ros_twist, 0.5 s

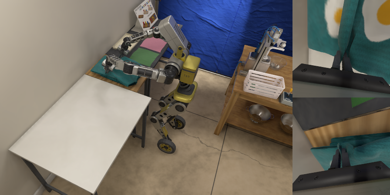R 642 -91 83, 35 10 -93, -94 2 -35, 6. L 648 150 83, 35 -11 -93, -94 2 -35, 7. Base. Camera -259 1431 1385, 25 -64 -73, -91 -40 4

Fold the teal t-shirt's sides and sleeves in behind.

right_twist: {linear: {x: -0.008, y: -0.001, z: 0.058}, angular: {x: -0.02, y: 0.10, z: 0.00}}
right_gripper: {position: 0.006}
left_twist: {linear: {x: -0.012, y: 0.001, z: 0.060}, angular: {x: 0.03, y: 0.10, z: 0.03}}
left_gripper: {position: 0.007}
cmd_vel: {linear: {x: 0.000, y: 0.000}, angular: {z: 0.000}}
